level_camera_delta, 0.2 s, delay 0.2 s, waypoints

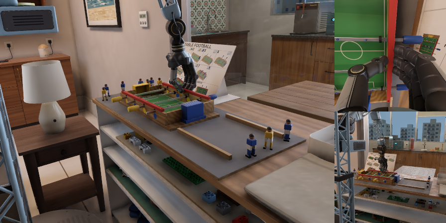R 60 330 1294, 9 99 6, 85 -11 52, 7, tips 0 -16 175, 30 15 178, 0 15 178, -30 15 177. Base. Camera 420, -2 32 95, 100 6 0

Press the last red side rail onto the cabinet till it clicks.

R500506500500500500493t500531483i500482493m500481492r500482492 B500500500
